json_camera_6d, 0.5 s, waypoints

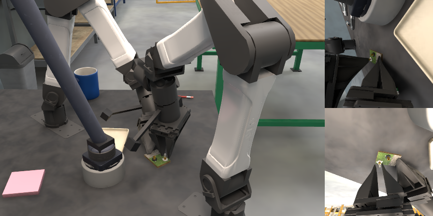R 8 112 791, 15 74 65, -87 -21 44, 16. L -37 110 829, 29 87 -41, -18 46 87, 0. Camera 505, -1 -88 -48
{"right": {"position": [0.008, 0.112, 0.791], "rotation": [-0.461, 0.634, -0.621, -0.875, -0.208, 0.437], "gripper": 0.016}, "left": {"position": [-0.037, 0.110, 0.829], "rotation": [-0.940, 0.173, -0.294, -0.185, 0.465, 0.866], "gripper": 0.000}}

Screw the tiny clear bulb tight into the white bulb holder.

{"right": {"position": [0.011, 0.113, 0.790], "rotation": [0.350, 0.641, -0.684, -0.935, 0.192, -0.298], "gripper": 0.016}, "left": {"position": [-0.038, 0.110, 0.829], "rotation": [-0.940, 0.172, -0.294, -0.186, 0.464, 0.866], "gripper": 0.000}}
